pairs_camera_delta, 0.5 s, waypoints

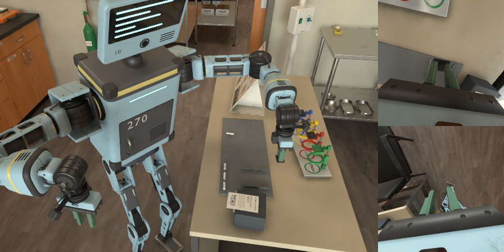R -310 289 928, 0 80 60, -98 -13 17, 29. L 374 122 1252, 6 79 60, -6 61 -79, 19. Base. Camera 992, -1 -80 -60

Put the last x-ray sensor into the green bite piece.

R: position x=+0 y=+0 z=+0 | L: position x=+130 y=-47 z=+10 rotation rx=-0.3 ry=+0.4 rz=-3.7 grip=-19 | base forward=+0 left=+0 turn_left=+0.0
